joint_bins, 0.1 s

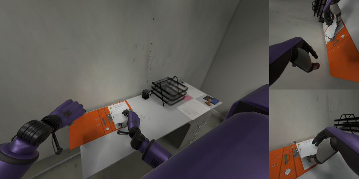R joints -5 11 -24 108 -51 -44 107, 755 -246 57, 73 29 -62, 59 -72 37, 74, tips 27 31 218, 36 131 220, 7 131 219, -22 132 213, -48 136 191. L joints 32 27 -43 119 16 -61 -19, 788 105 245, 68 13 -72, -38 90 -20, 7, tips 26 -47 218, 37 -97 219, 10 -62 126, -16 -58 117, -34 -59 109. Torso joints 552. Camera 119 -41 857, 72 -38 -57, -46 -89 1

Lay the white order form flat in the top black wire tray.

128 132 126 128 126 132 126 100 127 129 128 128 126 128 128 127 128 128 127 128 128 127 128 128 128 128 128 128 128 128 10 128 128 128 128 128 128 128 128 128 128 128 128 128 128 128 128
